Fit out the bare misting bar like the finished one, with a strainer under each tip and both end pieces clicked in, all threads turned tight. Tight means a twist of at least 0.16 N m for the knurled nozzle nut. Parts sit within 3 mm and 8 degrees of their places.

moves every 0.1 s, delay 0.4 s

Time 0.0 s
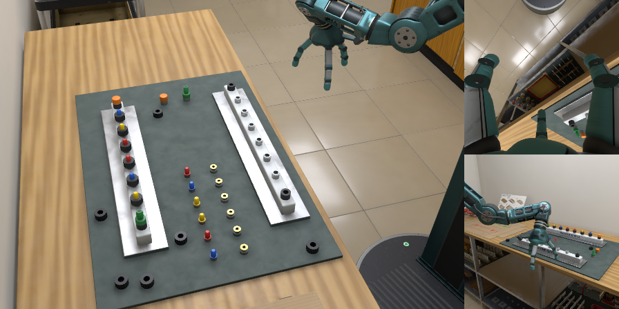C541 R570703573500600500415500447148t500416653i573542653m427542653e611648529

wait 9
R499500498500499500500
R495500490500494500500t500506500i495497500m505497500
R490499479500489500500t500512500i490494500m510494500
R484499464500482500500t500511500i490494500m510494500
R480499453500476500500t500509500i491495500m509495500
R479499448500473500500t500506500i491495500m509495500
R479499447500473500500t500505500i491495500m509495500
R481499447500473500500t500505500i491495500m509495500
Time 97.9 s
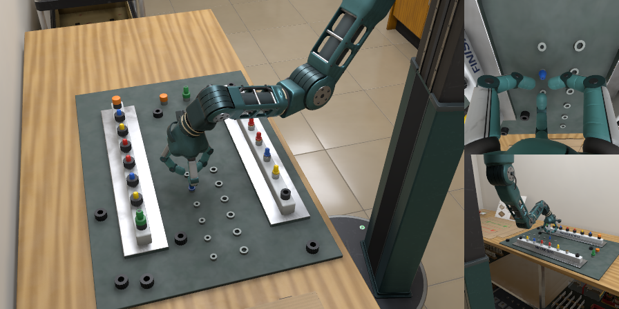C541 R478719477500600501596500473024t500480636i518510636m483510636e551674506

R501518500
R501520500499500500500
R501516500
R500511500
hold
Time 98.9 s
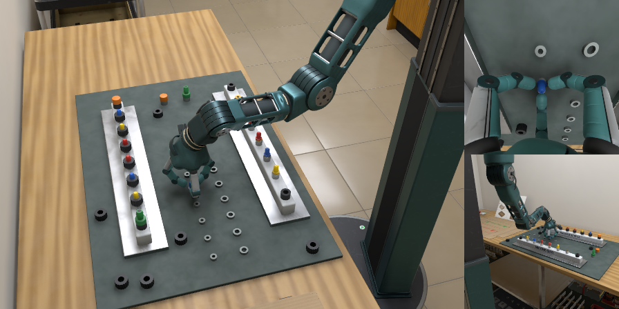C541 R479730477500600500596500473024t500480636i518510636m483510636e552675507

hold
Rt500504500i496498500m504498500
Rt500503500i496498500m504498500
Rt500503500i496498500m504498500
Rt500504500i496498500m504498500
Rt500499500i501500500m502499500
Rt500500499i498499498m502499498
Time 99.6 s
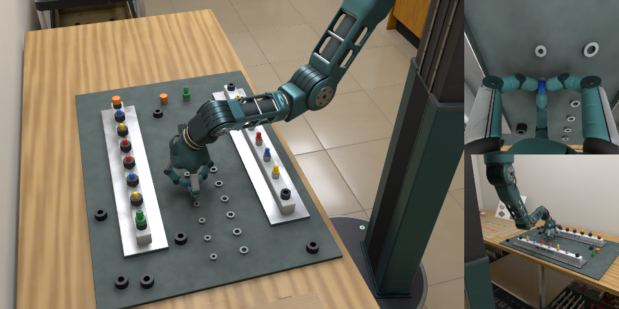C541 R479729477500600500596500473015t500485636i514508636m486508636e552675507

Rt500503498i495497496m505497496
R500499500t500503498i495497497m504498497
R500492501t500502499i497498498m502499498
R501484502m502499498
R504476509500501500500m503498498
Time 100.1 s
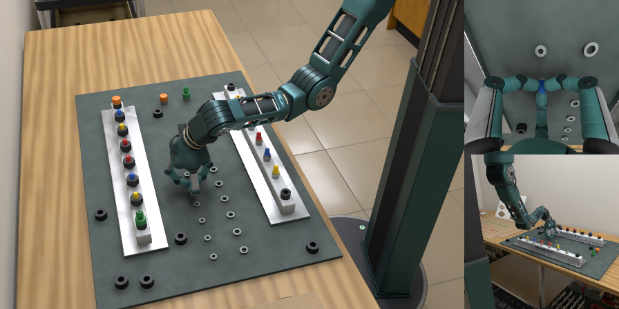C541 R479729477500600500596500473009t500487636i512507636m489506636e552675507

R507472517500503500500
R510474528500505500500i497498498
R514477538500508499500t500502498
R517482545500511499500t500503498i496497497m504498497
R518485548501513499500
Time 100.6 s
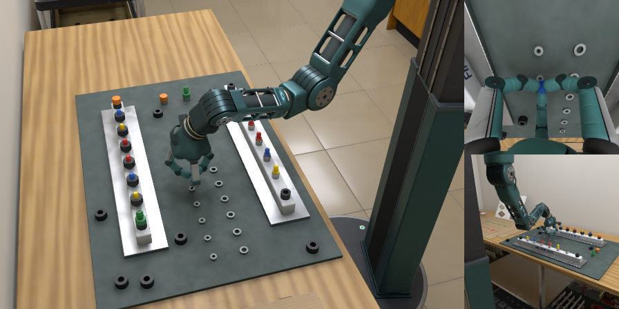C541 R480722480499600499596500472008t500487636i511506636m490506636e553675508

R518489549501515499500
R518491549500517500500
R518494550500517500500
R519495551501517499500
R519496551501517499500
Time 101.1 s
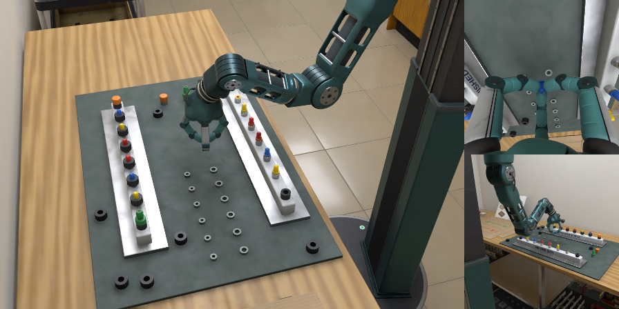C541 R488711502500600499589500455008t500488635i511506636m490506636e558680517

R519497550501516499500
R518498550501514500500
R518499550501512500500
R518499548500510500500
R516499543500507499500
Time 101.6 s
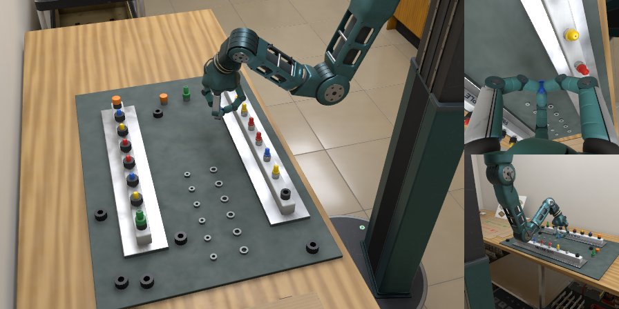C541 R498708529500600499570500429008t500488635i511506636m490506636e565684526

R512500532
R508500521501501500500
R504500510
R501500503501500500500
hold
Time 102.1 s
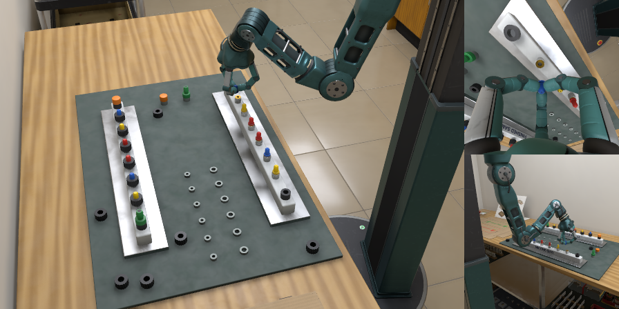C541 R506707552500600499557499418008t500488635i511506636m490506636e571686534

hold
R499507499
R498514499
R499516500
R500514500
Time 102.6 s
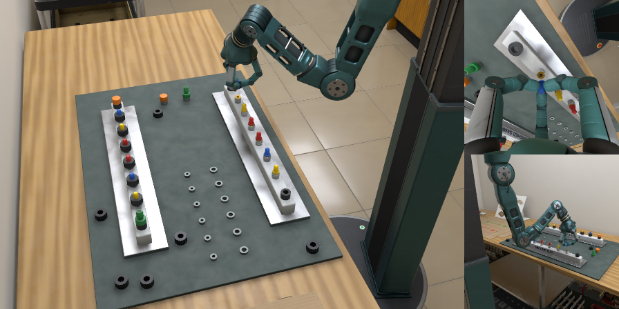C541 R509707557500600500556500417008t500488635i511506636m490506636e573687535

R500511500
R500508500
R500505500
hold
hold
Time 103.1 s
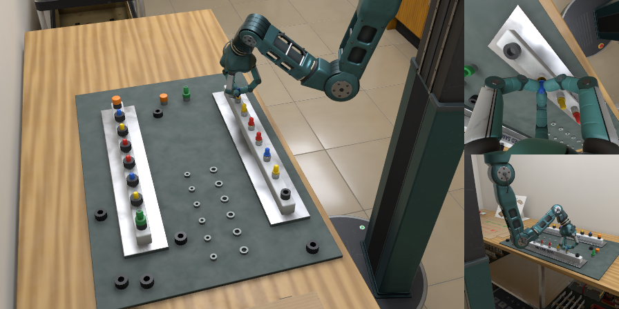C541 R508714557500600500556500417008t500488635i511506636m490506636e576687534

hold
R500500500500501500500t500501499i498498499m502499499
R500500500500502500500t500500499i499500500m501500500
Rt500499500i501500500m499500500
R500498500t500498500i502501500m498501500
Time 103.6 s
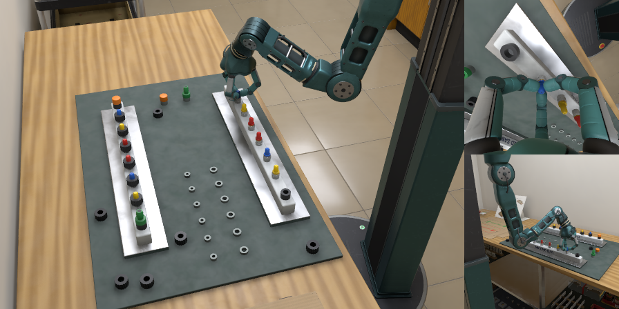C541 R508716557500600500556500417008t500488635i511506636m490506636e577687534

R500492500500499500500t500498500i502501500
R499484500500498500500t500497500i503501500m497502500
R493476500500497500500t500495500i505503500m495503500
R486473499m495503500
R482480499500498500500t500496501
